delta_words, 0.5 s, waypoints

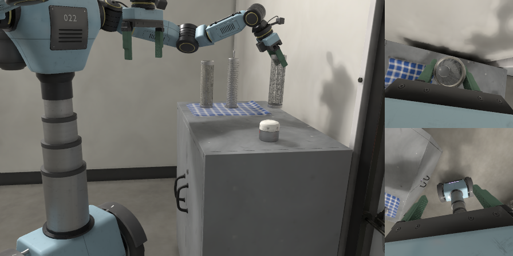R -134 66 991, 0 100 0, -60 0 -80, 110. L 342 114 1359, 55 83 10, 17 1 -99, 57. Camera 1130, 0 27 96, 100 -2 0

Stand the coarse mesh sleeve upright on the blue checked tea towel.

R right 0 L left 141 down 5 away 56 ccw 7 tipleft 1 close 6
